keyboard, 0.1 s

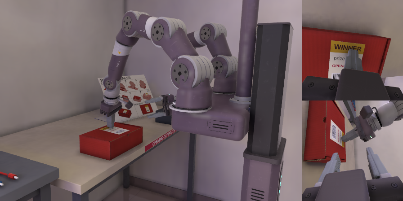R -5 267 1212, -96 18 -23, -19 -98 0, 60. L -181 337 1187, -8 94 32, 52 -23 82, 0. Base. Camera 435, 0 18 98, 100 -2 0

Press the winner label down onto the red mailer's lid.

L> d7 s4
